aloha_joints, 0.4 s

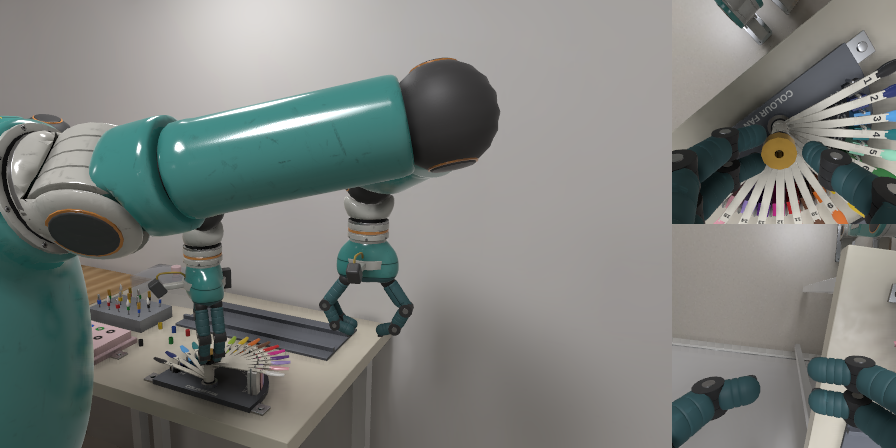R joints 47 104 -53 119 97 -72 -60, 325 -438 127, -2 -1 -100, -1 100 -1, 30, tips 0 -24 130, 12 23 131, -12 23 130. L joints 103 2 -89 81 -87 74 139, 310 -180 72, 1 1 -100, 76 64 1, 26, tips 0 22 145, 12 -21 146, -12 -21 147. Torso joints 483. Base. Camera -401 -586 474, 94 25 -23, 26 -96 1
[1.802, 0.030, -1.559, 1.411, -1.525, 1.285, 2.431, 0.20, 0.000, 0.022, 0.145, 0.012, -0.021, 0.146, -0.012, -0.021, 0.147, 0.818, 1.822, -0.918, 2.075, 1.689, -1.252, -1.052, 0.24, 0.000, -0.024, 0.130, 0.012, 0.023, 0.131, -0.012, 0.023, 0.130, 0.483, 0.000, 0.000, 0.000]

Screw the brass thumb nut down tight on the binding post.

[1.810, 0.028, -1.566, 1.416, -1.525, 1.280, 2.837, 0.13, 0.000, 0.017, 0.145, 0.012, -0.017, 0.146, -0.012, -0.016, 0.147, 0.818, 1.822, -0.918, 2.075, 1.689, -1.253, -1.052, 0.24, 0.000, -0.024, 0.130, 0.012, 0.023, 0.131, -0.012, 0.024, 0.131, 0.483, 0.000, 0.000, 0.000]
